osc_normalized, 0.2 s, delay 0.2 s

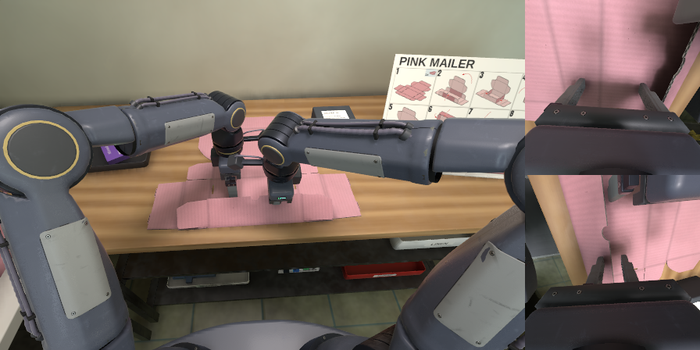R 417 -56 52, 24 1 -97, 97 1 24, 31. L 490 49 15, 0 -1 -100, -100 -2 0, 100. Base. Camera 47 -4 541, 66 -4 -75, -5 -100 0

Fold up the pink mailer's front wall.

[-0.115, -0.001, 0.073, 0.007, 0.071, 0.001, 0.45, 0.003, 0.001, -0.002, 0.000, 0.000, 0.000, -0.82, 0.000, 0.000, 0.000]
